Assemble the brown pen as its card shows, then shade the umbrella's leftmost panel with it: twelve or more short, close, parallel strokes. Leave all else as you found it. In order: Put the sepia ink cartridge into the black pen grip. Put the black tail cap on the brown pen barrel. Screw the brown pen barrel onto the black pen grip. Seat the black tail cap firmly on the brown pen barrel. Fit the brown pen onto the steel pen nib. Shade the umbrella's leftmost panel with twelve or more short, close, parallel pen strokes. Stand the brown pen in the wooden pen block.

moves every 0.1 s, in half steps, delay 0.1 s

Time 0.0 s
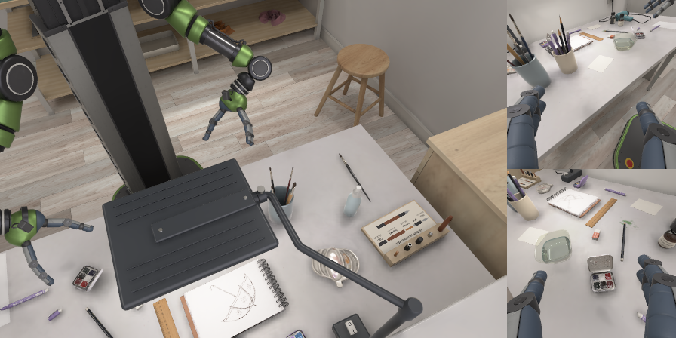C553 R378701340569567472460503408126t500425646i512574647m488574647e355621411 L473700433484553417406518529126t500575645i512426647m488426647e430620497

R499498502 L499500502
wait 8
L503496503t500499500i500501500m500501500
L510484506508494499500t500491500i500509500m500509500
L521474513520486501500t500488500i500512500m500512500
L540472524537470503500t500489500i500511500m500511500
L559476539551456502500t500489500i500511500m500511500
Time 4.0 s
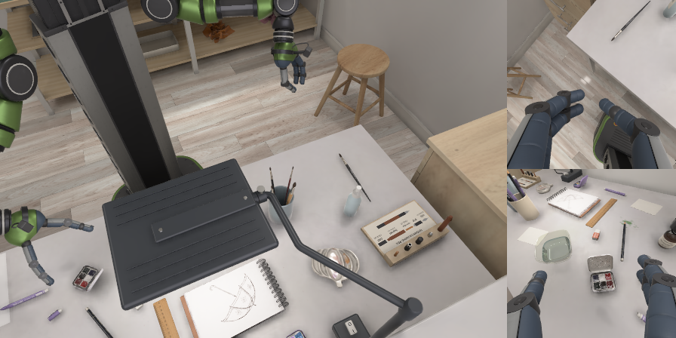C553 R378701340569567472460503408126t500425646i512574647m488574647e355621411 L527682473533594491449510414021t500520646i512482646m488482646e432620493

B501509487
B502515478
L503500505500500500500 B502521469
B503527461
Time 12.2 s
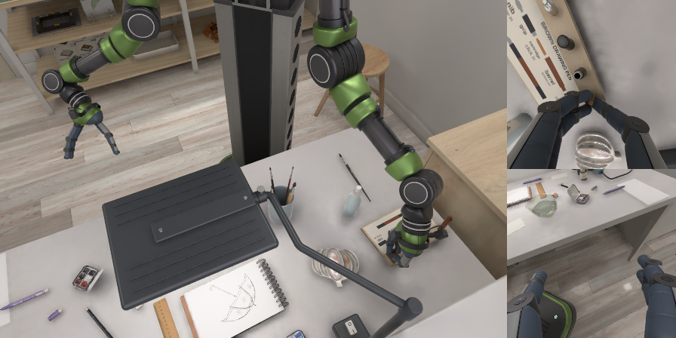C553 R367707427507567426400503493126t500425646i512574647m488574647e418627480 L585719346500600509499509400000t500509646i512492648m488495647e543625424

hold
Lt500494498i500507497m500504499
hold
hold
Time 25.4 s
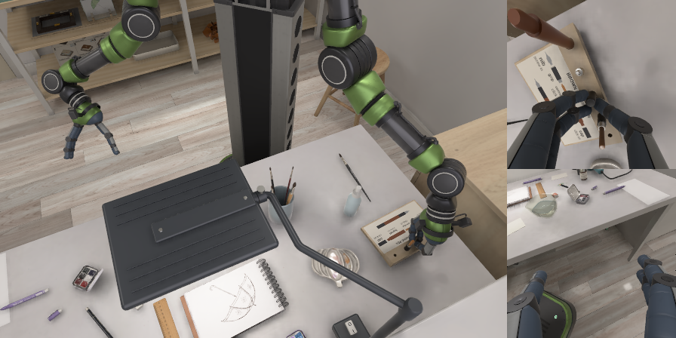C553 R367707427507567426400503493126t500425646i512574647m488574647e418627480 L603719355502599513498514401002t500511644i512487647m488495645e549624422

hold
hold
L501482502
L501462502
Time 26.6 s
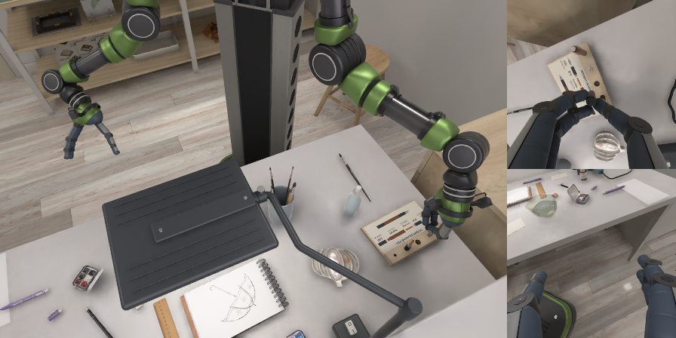C553 R367707427507567426400503493126t500425646i512574647m488574647e418627480 L607694357502599513498513401002t500511645i512487647m488495645e545626427

L581488544
L575496540
L555502530
L536504521
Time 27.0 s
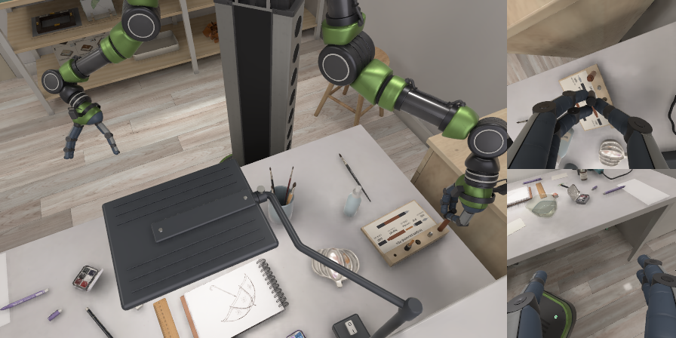C553 R367707427507567426400503493126t500425646i512574647m488574647e418627480 L618694363502599513498513401002t500511645i512487647m488495645e550624426

L518506512
L507506506
hold
L501502502
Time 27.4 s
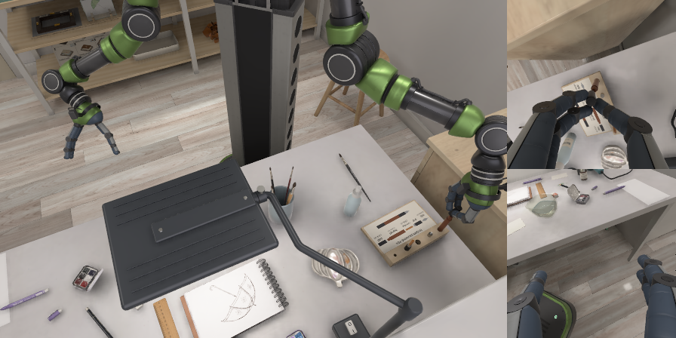C553 R367707427507567426400503493126t500425646i512574647m488574647e418627480 L621695364502599514498514401002t500511645i512487647m488495645e552624425

hold
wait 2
L499500503493500494500
L498502505480502482500i500509496
L498504507477502479500
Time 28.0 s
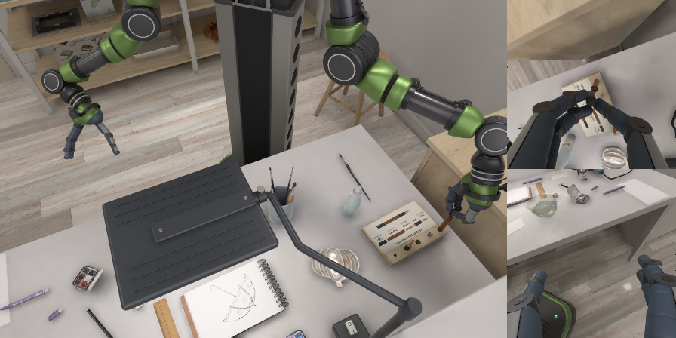C553 R367707427507567426400503493126t500425646i512574647m488574647e418627480 L621695364504599511498512401002t500511645i512487647m488495645e549625427

L498504507483500483500
L500504504491500493500
L501508502
L501512502
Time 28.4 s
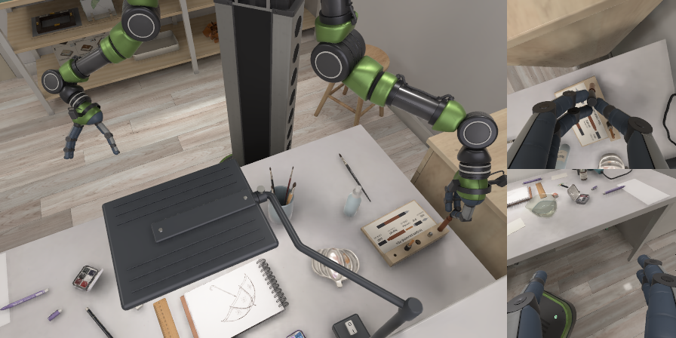C553 R367707427507567426400503493126t500425646i512574647m488574647e418627480 L621696364513599502498502400002t500511645i512488647m488495645e545626431

L503512501
L501510502
L501510502
L499508503
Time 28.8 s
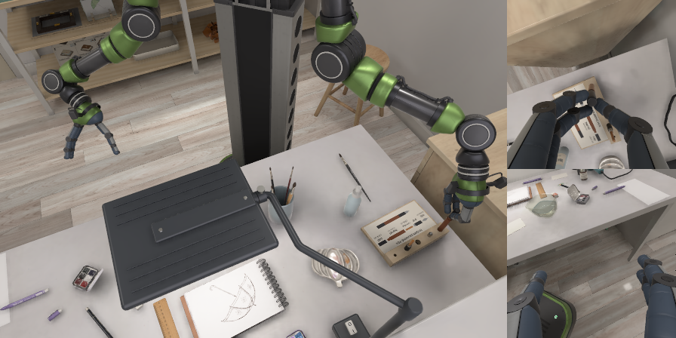C553 R367707427507567426400503493126t500425646i512574647m488574647e418627480 L621698364513599502498502400002t500511645i512488647m488495645e545626430

hold
hold
hold
Lt500498500i500504499
Lt500499500i500501500
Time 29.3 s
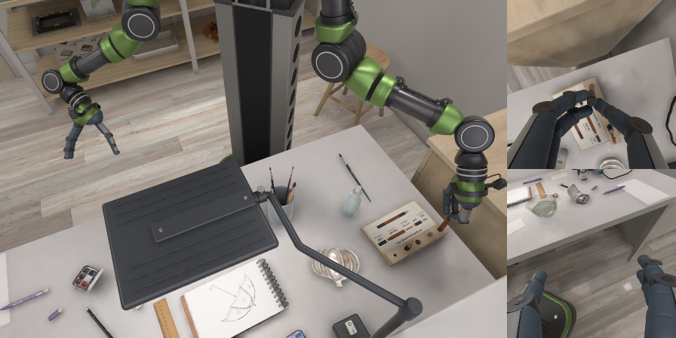C553 R367707427507567426400503493126t500425646i512574647m488574647e418627480 L621699364513599502498502400003t500511645i512488647m488495645e546626430

Lt500501500i500498500m500498500
Lt500503499i500497499m500497500
Lt500504499i500496499m500495500
Lt500508500i500493500m500489501
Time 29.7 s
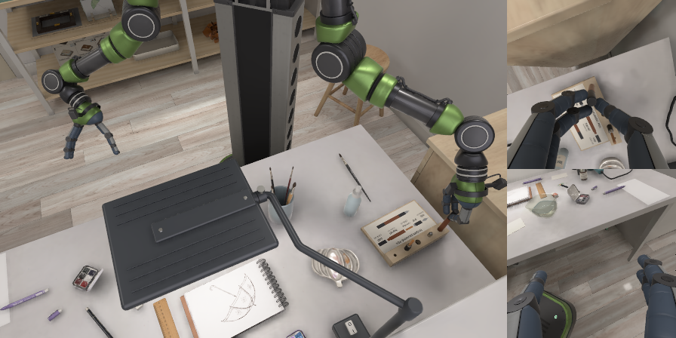C553 R367707427507567426400503493126t500425646i512574647m488574647e418627480 L621699364513599502498502400007t500513645i512486647m488494645e546626430

Lt500506500i500495500m500489501
Li500497500
Lm500495501
hold
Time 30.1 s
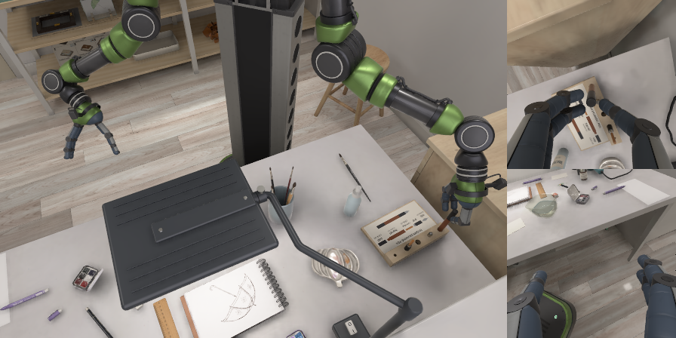C553 R367707427507567426400503493126t500425646i512574647m488574647e418627480 L621699364513599502498502400021t500520645i512481647m488483646e546626430

L500508500501500502500
L500522500504500505500
L502544499508500510500
L503564501512498515500m500499500
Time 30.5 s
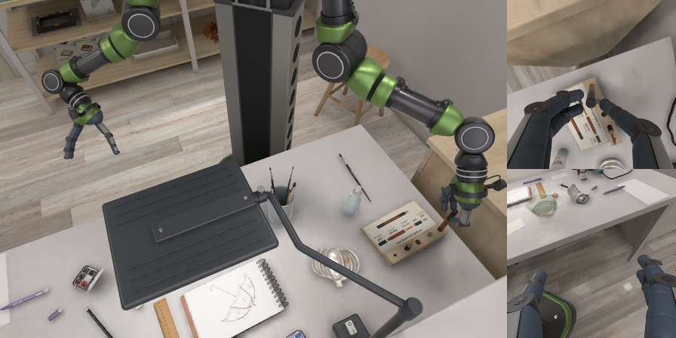C553 R367707427507567426400503493126t500425646i512574647m488574647e418627480 L621703364510599504498504400022t500520645i512481647m488482646e548625429

L503574501515498516500
L502574499514498514500
L500562500511500511500
L499548503
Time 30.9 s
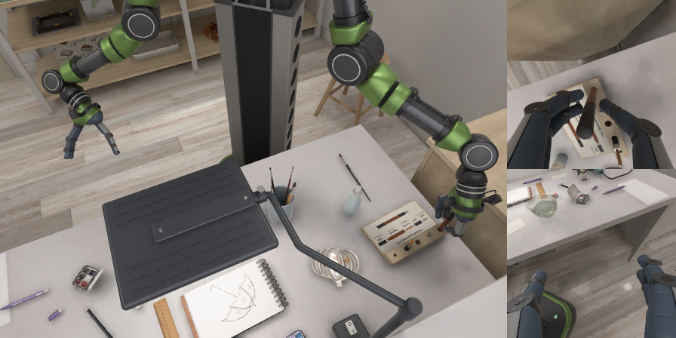C553 R367707427507567426400503493126t500425646i512574647m488574647e418627480 L621714364502599511498511401022t500520645i512481647m488481646e557622421

L499530503
hold
hold
L500504504t500502501
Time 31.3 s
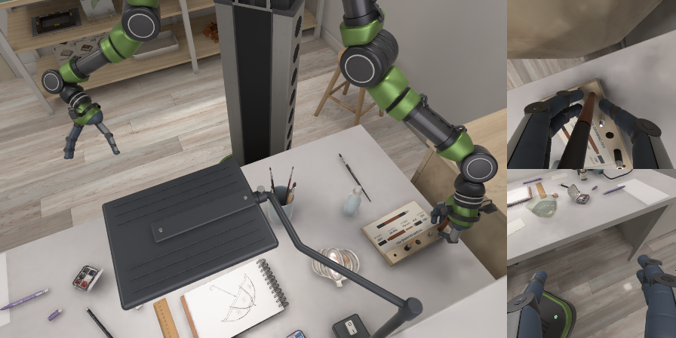C553 R367707427507567426400503493126t500425646i512574647m488574647e418627480 L621719364500599513498513401021t500519645i512481647m488481646e560621419

Lt500497501i500505500m500504500
hold
Lt500497501i500505500m500504500
Lt500496500i500505500m500504500
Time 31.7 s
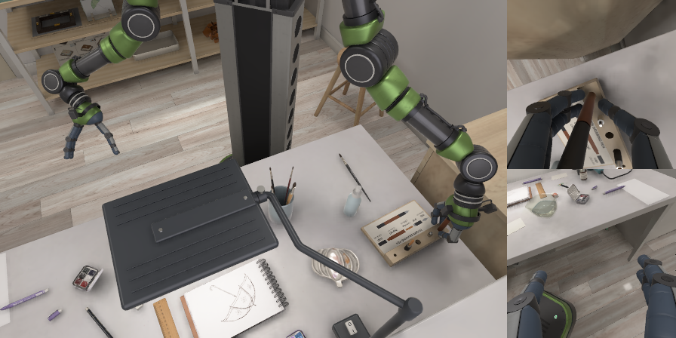C553 R367707427507567426400503493126t500425646i512574647m488574647e418627480 L621719364500599512498512401016t500517645i512484647m488484646e560621419

Lt500496500i500505500m500504500
Lt500496500i500505500m500504500
Lt500496500i500501499m500504500
Lt500501500i500500499m500504500
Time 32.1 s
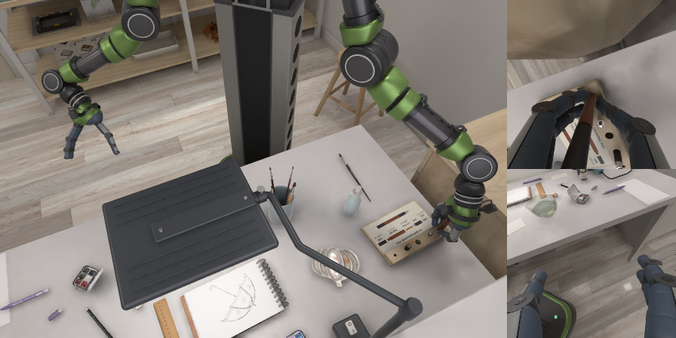C553 R367707427507567426400503493126t500425646i512574647m488574647e418627480 L621719364501599512498512401008t500513645i512488647m488488646e560621419

Lm500505500
Lm500505500
Lm500505500
Lt500500501m500500499
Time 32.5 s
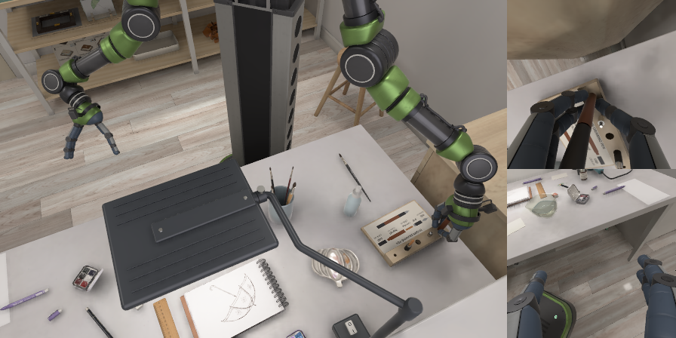C553 R367707427507567426400503493126t500425646i512574647m488574647e418627480 L621719364501599512498512401006t500513645i512487646m488493647e560621419

Lt500497499i500503499m500501499
Lt500496499i500504499m500501499
hold
hold
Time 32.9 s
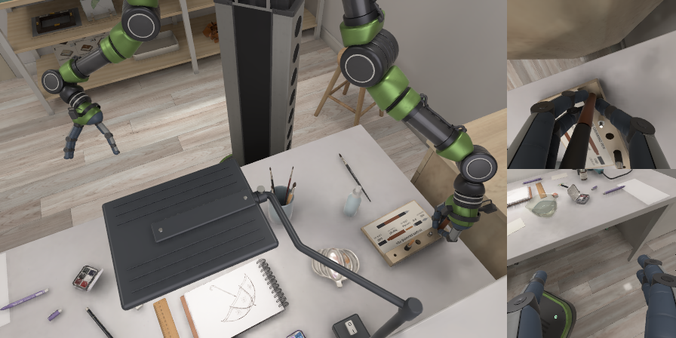C553 R367707427507567426400503493126t500425646i512574647m488574647e418627480 L621719364500599513498513401004t500512644i512487646m488494646e560621419

L497484503i500504499
L499464503
L501440502
L501426502i500505498m500501499
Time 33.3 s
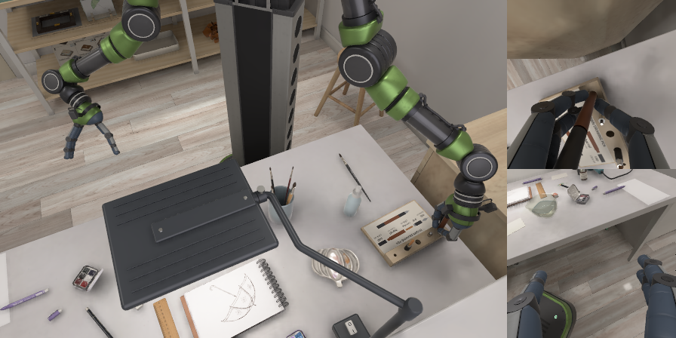C553 R367707427507567426400503493126t500425646i512574647m488574647e418627480 L621714364500599513498513401004t500512644i512487647m488495645e558622421

L494420502
L488422496
L459440482501498502500t500497499
L431462465500496500500
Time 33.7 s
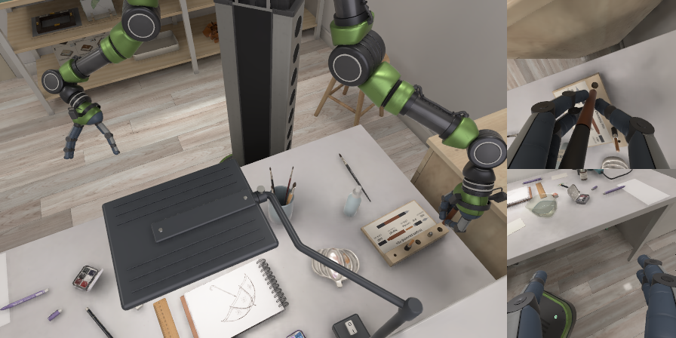C553 R367707427507567426400503493126t500425646i512574647m488574647e418627480 L620703364501599513498513401003t500512644i512488646m488496644e552624424

L407484452500494500500
L401494450500494500500
L407496454498494501500
L421498462
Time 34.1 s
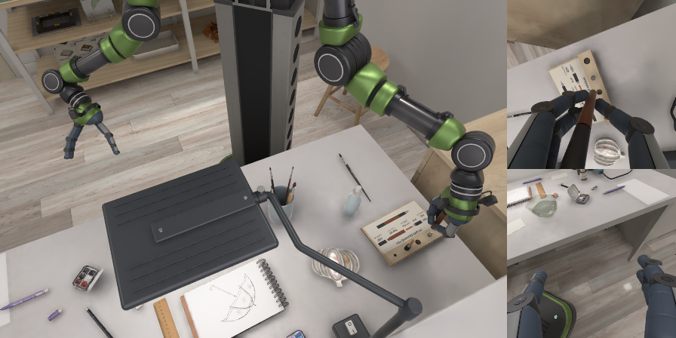C553 R367707427507567426400503493126t500425646i512574647m488574647e418627480 L603700354500599513502513401003t500512644i512488646m488496644e544626427

L442502473498496501500
L464506484
L482508492
L492508497
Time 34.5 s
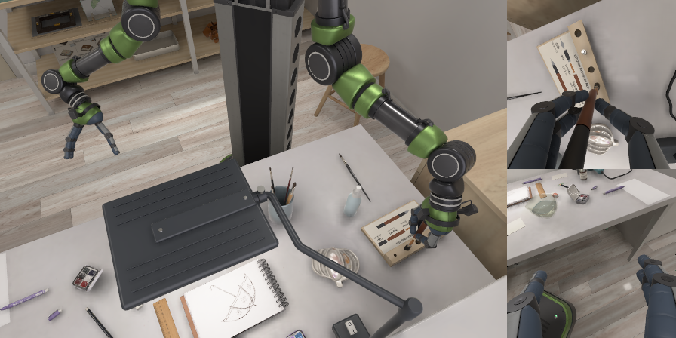C553 R367707427507567426400503493126t500425646i512574647m488574647e418627480 L595700351500599512503512401003t500512644i512488646m488496644e542626428

hold
hold
hold
L501500502501500502500
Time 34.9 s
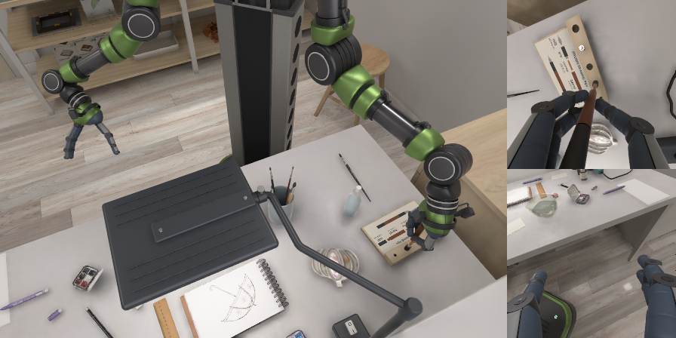C553 R367707427507567426400503493126t500425646i512574647m488574647e418627480 L594701350500599512503512401003t500512644i512488646m488496644e542626427

L502502499
L503504497501500504500
L503506497
L502508499
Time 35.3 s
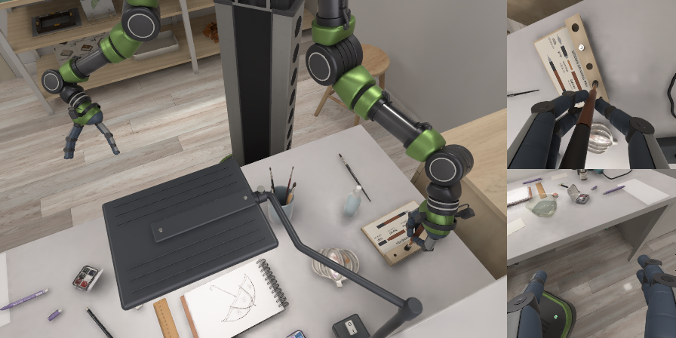C553 R367707427507567426400503493126t500425646i512574647m488574647e418627480 L594702350498599513503513401003t500512644i512488646m488496644e543626426

L501510502
L501510504
L501510502
L499512503
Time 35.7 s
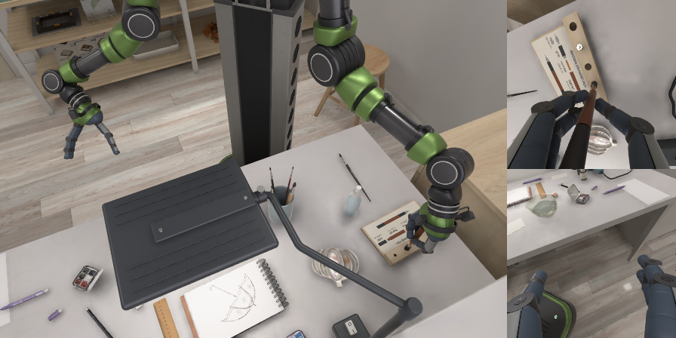C553 R367707427507567426400503493126t500425646i512574647m488574647e418627480 L595704350498599513503513401003t500512644i512488646m488496644e543626425

L499514503
L499514503
L501512502
L501512502
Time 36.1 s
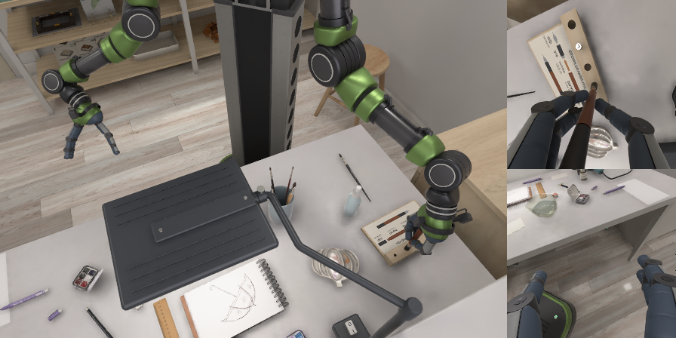C553 R367707427507567426400503493126t500425646i512574647m488574647e418627480 L594706350498599513503513401003t500512644i512488646m488496644e544625425

L501510502
L501508502
hold
L501502502
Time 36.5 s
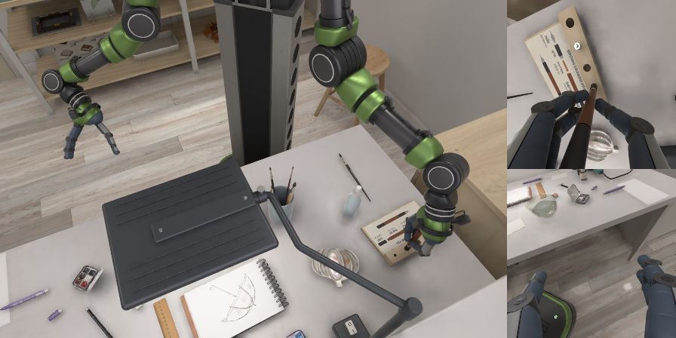C553 R367707427507567426400503493126t500425646i512574647m488574647e418627480 L595708350498599513503513401003t500512644i512488646m488496644e544625425

hold
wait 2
L499500503499500498500
L499502503499500496500
L499504503
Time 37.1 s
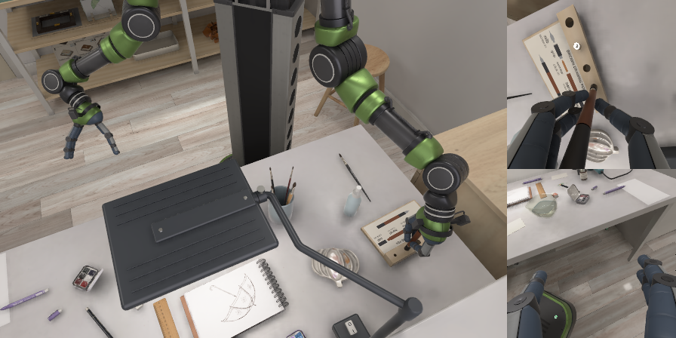C553 R367707427507567426400503493126t500425646i512574647m488574647e418627480 L595708350498599513503513401003t500512644i512488646m488496644e544625425

L499504503497500497500
L499504503497494499500
L501506502500484500500
L501508502500472500500
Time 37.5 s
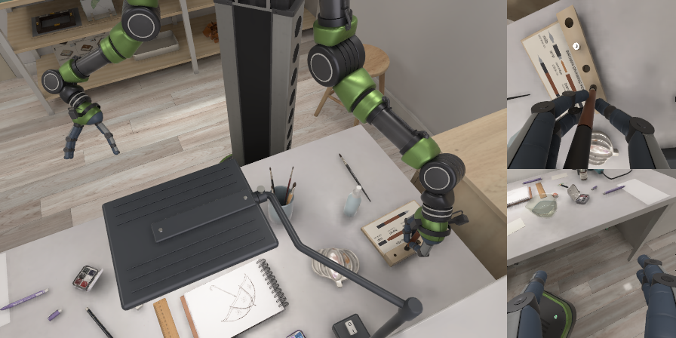C553 R367707427507567426400503493126t500425646i512574647m488574647e418627480 L594709350500599512505512401003t500512644i512488646m488496644e543626426

L503508501500464500500
L501508502500460500500
L501508502500460500500
L501508502500466500500
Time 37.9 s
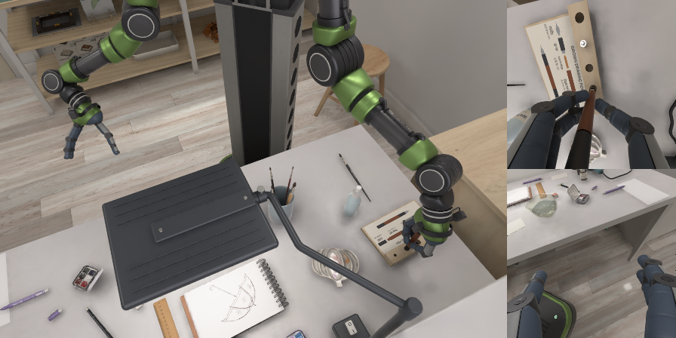C553 R367707427507567426400503493126t500425646i512574647m488574647e418627480 L595710350497599512525512404002t500512644i512488646m488496644e543626426

hold
hold
hold
hold
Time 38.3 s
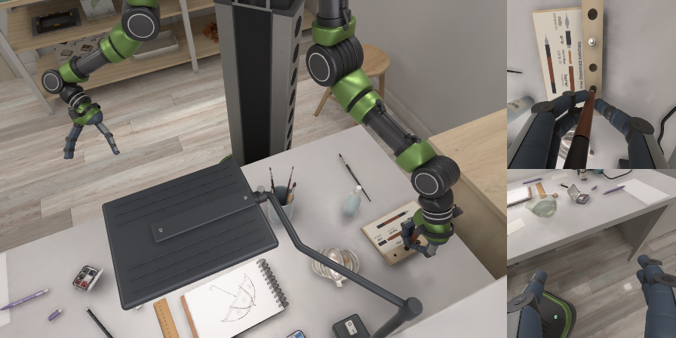C553 R367707427507567426400503493126t500425646i512574647m488574647e418627480 L595710350496599511537512408002t500511644i512488646m488496644e542626426

L499508503t500497499m500501500
L499512503t500494498i500506498m500503499
L499518503i500507498
L497520503501504502500
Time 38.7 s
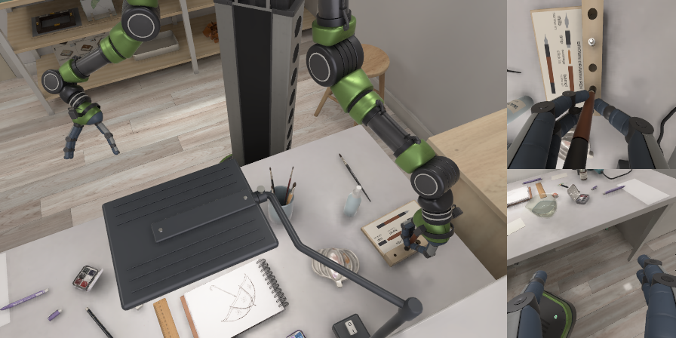C553 R367707427507567426400503493126t500425646i512574647m488574647e418627480 L595711349496599511537512408000t500510644i512488646m488498644e543626425

L498520505501528502500
L495520508501556502500i500508497
L494520511500588500500
L494520511500612500500t500495498i500507498
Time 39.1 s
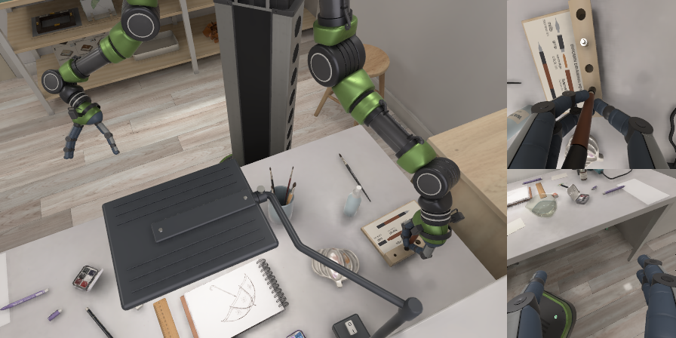C553 R367707427507567426400503493126t500425646i512574647m488574647e418627480 L595712350500599512511512401000t500510644i512488646m488499644e544625424

L495518510501628502500
L497518510501636502500
L499510509499640503500
L501510508499640503500
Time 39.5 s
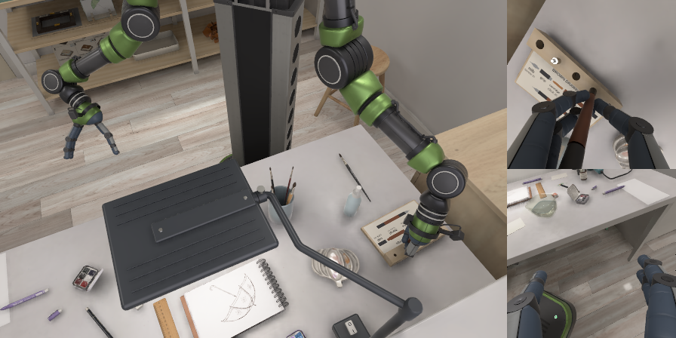C553 R367707427507567426400503493126t500425646i512574647m488574647e418627480 L594713351509599509439513422000t500510644i512489646m488499644e548624420

L501510508501640502500
L503510507501640502500
L505510507501640502500
L507510506501640502500
